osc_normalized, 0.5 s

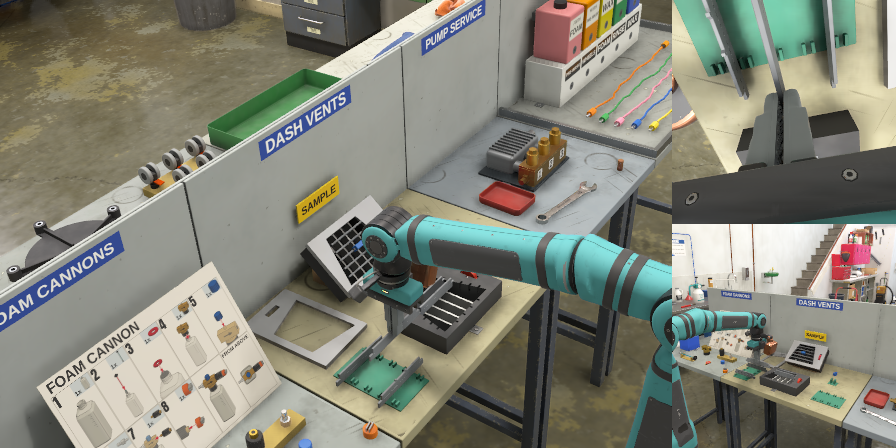R 533 136 92, -1 1 -100, 97 24 0, 2. Camera -452 914 1234, 68 -46 -58, -60 -79 -8

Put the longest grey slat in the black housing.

[-0.006, -0.745, -0.003, 0.000, 0.000, 0.000, 1.00]
